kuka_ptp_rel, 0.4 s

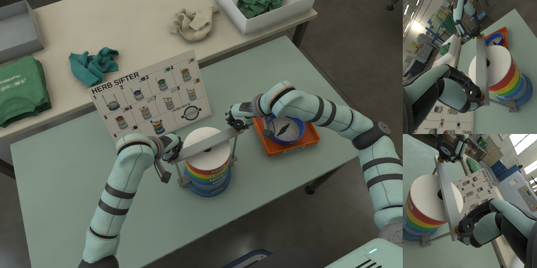R joints 70 48 -36 103 98 -99 52, 537 -109 313, -1 -1 -100, 79 61 -1, 26, tips 12 20 104, 18 59 105, 3 58 105. L joints 68 44 -30 96 108 -102 29, 536 108 313, -1 1 -100, -54 84 1, 26, tips 15 -20 104, 17 -59 105, 3 -58 105. Torso joints 256. Base. Camera 194 154 1062, 43 -18 -89, -43 -90 -3

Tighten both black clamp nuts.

R: PTP_REL {A1 14.95, A2 -0.87, A3 -19.83, A4 2.08, A5 0.96, A6 -23.24, A7 67.84}
R: GRIP(11.1)
L: PTP_REL {A1 8.51, A2 -8.03, A3 -1.23, A4 -25.46, A5 33.00, A6 -25.18, A7 -39.36}
L: GRIP(10.7)
